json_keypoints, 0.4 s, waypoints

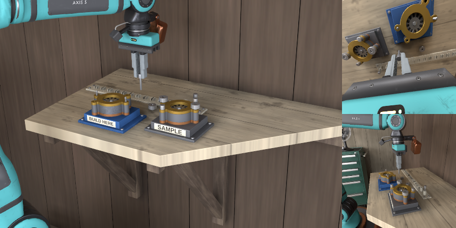R 438 -196 135, 0 -1 -100, 10 100 -1, 12. Camera -925 -918 712, 83 38 -42, 41 -91 -2
{"arm": {"points": [437.9, -194.7, 255.5, 436.4, -211.6, 135.6, 439.6, -179.4, 135.4]}}

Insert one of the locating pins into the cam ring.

{"arm": {"points": [351.0, -105.9, 255.7, 350.0, -116.2, 135.8, 352.0, -96.2, 135.7]}}
